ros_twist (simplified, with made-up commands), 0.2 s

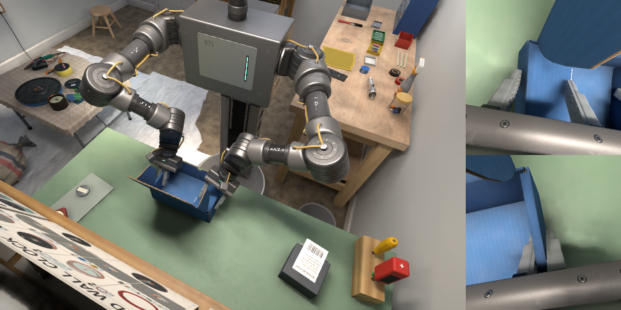R 473 -111 35, 49 -2 -87, 0 -100 3, 9. L 489 104 78, 48 -28 -83, -14 -96 25, 60. Base. Camera 879 313 922, -58 -20 -79, -39 92 5

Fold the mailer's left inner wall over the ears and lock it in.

right_twist: {linear: {x: 0.000, y: 0.000, z: 0.000}, angular: {x: 0.00, y: 0.00, z: 0.00}}
right_gripper: {position: 0.006}
left_twist: {linear: {x: -0.007, y: -0.002, z: -0.037}, angular: {x: 0.49, y: -0.03, z: 0.25}}
left_gripper: {position: 0.053}
cmd_vel: {linear: {x: 0.000, y: 0.000}, angular: {z: 0.00}}
